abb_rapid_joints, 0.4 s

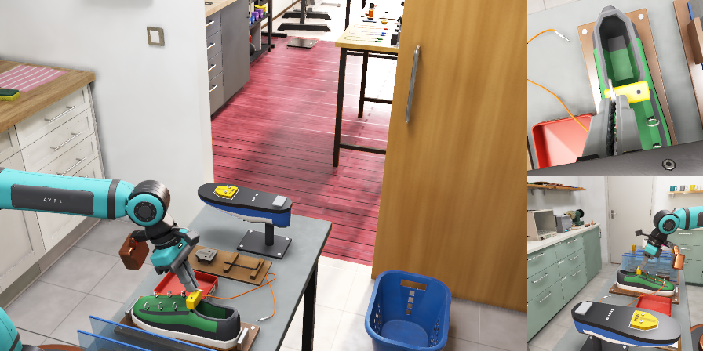R joints -30 -19 116 -9 62 -157, 495 214 991, 39 7 -92, 17 -99 0, 5. Camera 1139 -560 1851, -44 75 -50, 86 50 0
MoveAbsJ [-29.8,-19.0,115.7,-8.8,61.6,-157.4], vmax, fine, tool0;
g_MoveTo 4.7;

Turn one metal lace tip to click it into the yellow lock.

MoveAbsJ [-31.9,-20.1,112.2,-9.9,64.2,-144.7], vmax, fine, tool0;
g_MoveTo 0.0;
